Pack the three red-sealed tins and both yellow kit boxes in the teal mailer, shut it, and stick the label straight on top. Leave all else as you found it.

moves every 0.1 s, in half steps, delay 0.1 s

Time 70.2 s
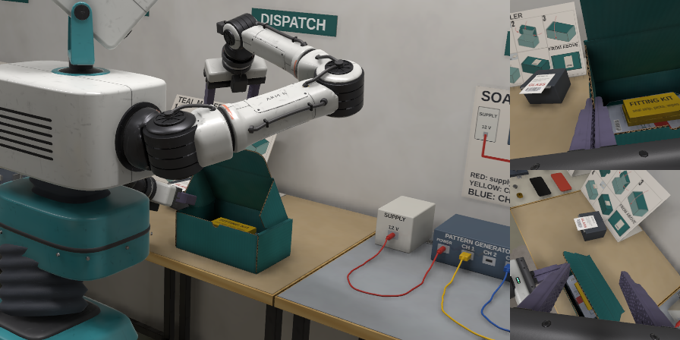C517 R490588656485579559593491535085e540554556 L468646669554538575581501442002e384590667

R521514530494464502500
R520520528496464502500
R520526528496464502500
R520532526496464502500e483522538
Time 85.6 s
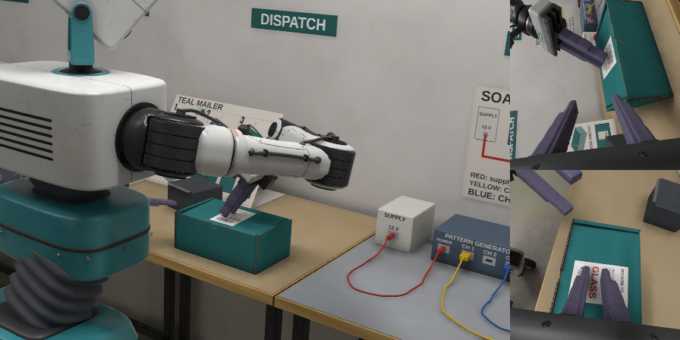C517 R490649655453582534556498583020e539589559 L457632661589521541486597480060e333583657

L477466518
L489484511
hold
hold
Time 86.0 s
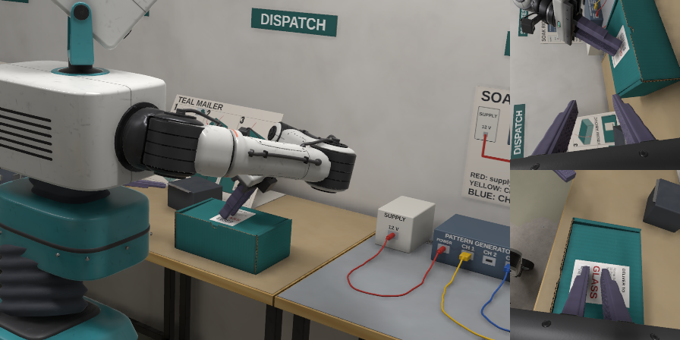C517 R490649655453581535557497582020e539589559 L453626664589521541486597480060e327580653

hold
hold
R504486496496500500500
R509460489494500500540e508474495
R526436478496500500540e517462483
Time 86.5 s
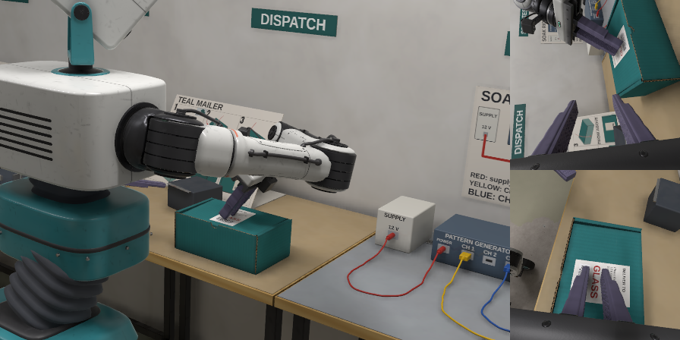C517 R491649655453582534557498582020e540589559 L453626664589521541486597480060e327580653

R547434460498500500540e525466462
R560440451500498502540e528474446
R566448446e525480442
R566452444498500500500e521478444
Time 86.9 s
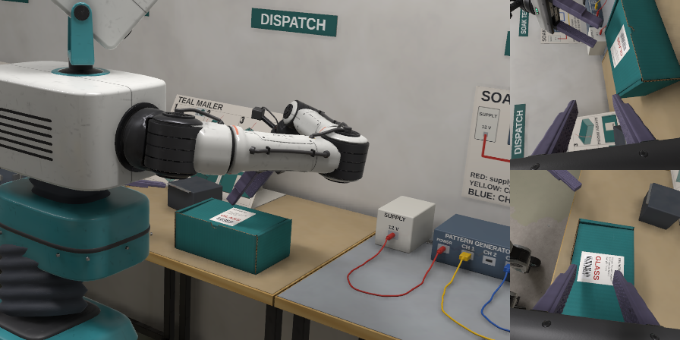C517 R502633646453582533556499583070e546580548 L453626664589521541486597480060e327580653

R562454447
R551464458
R534476471
R517488487 L500500502
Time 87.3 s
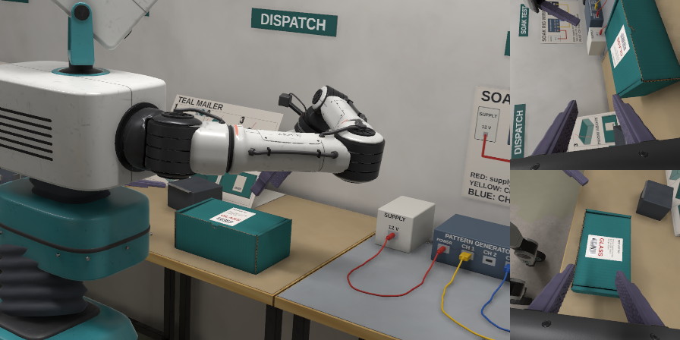C517 R513625636453582533557500582070e548578539 L453626664589521541486597480060e327580653

hold
R500500500
hold
hold
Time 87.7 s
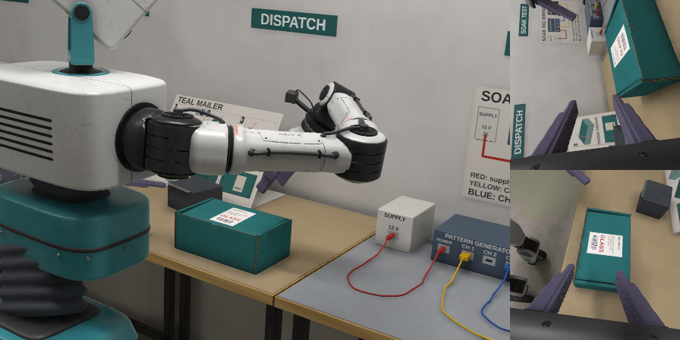C517 R515623634453582532557500582070e549577538 L453626665589521541486597480060e327580653

hold
hold
hold
hold
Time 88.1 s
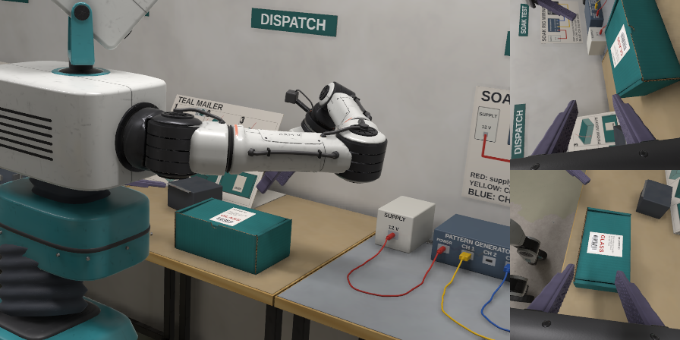C517 R515623634453582532557500582070e549577538 L453626665589521541486597480060e327580653

hold
hold
hold
hold
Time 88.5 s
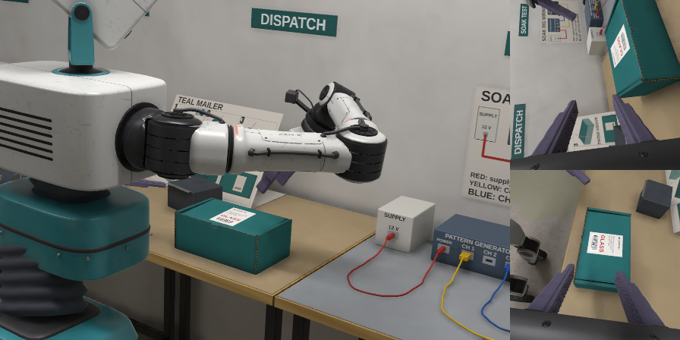C517 R515623634453582532557500582070e549577538 L453626665589521541486597480060e327580653

done
